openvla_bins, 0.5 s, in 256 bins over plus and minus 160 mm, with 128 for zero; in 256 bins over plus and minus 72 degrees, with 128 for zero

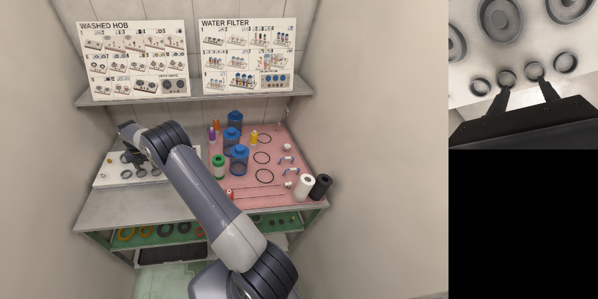R -357 89 839, 0 71 70, 99 -8 8, 61. Base. Camera 738, 0 -71 -70

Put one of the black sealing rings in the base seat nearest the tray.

202 129 100 131 126 126 141 128 128 128
